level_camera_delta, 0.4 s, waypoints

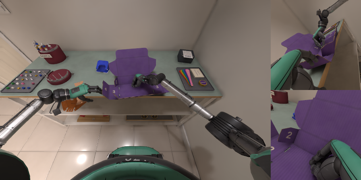R -14 503 432, -48 88 -4, -33 -13 94, 0, tips 15 38 121, 23 47 125, 5 45 121, -10 42 61, -22 40 55. L -250 475 317, 43 87 25, -75 49 -45, 68, tips 15 -6 124, 25 -90 125, 7 -88 125, -10 -40 66, -21 -39 59. Base. Head 0 46. Camera 1301, 0 79 61, 100 0 0

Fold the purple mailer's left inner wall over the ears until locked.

R501516496498500499500t499502499i500501500m500504505r500500499l501500500 L539461534495526510502t500501500i500497500m500500500r500500500l500500500 B500500500 E500500
